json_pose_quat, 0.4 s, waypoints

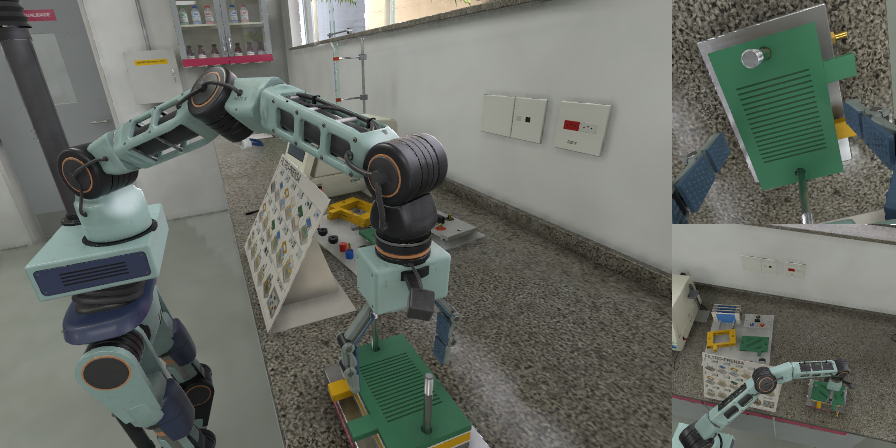R 447 -524 109, -1 1 -100, -100 0 1, 121. Base. Camera 268 -865 498, 27 87 -41, 95 -32 -7
{"arm": {"position": [0.447, -0.524, 0.109], "rotation": [0.000, -0.708, 0.706, 0.010], "gripper": 0.121}, "base": [0.000, 0.000, 0.000]}

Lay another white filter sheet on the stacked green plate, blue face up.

{"arm": {"position": [0.455, -0.507, 0.185], "rotation": [0.004, -0.774, 0.633, 0.005]}}
